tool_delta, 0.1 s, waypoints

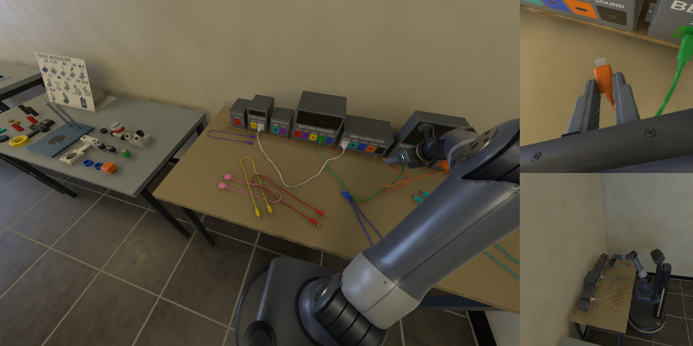R 521 520 462, -12 87 48, 97 1 24, 17. Base. Camera 593, 0 79 61, 100 0 0

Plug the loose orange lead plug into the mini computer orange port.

R513460507481500533483 B500500500
